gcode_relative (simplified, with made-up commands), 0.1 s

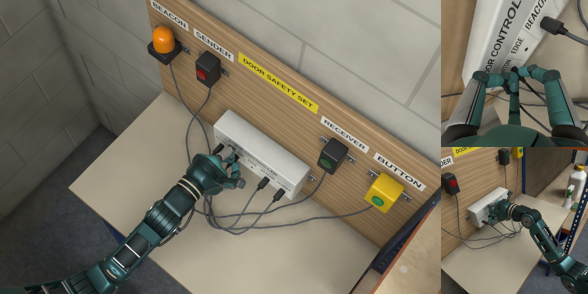R 698 10 112, 77 13 -63, -62 -10 -78, 7, tips 0 -2 142, 15 8 150, -14 8 150. Camera 343 -395 1363, 26 32 -91, 76 -65 -1

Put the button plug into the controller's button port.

G91 G1 X-7.8 Y-1.8 Z6.1 A0.2 B-0.8 C0.3 S13.9
M100 (thumb) 0.0 -7.5 2.7
M100 (index) 3.5 2.1 0.6
M100 (middle) -2.7 1.9 0.5
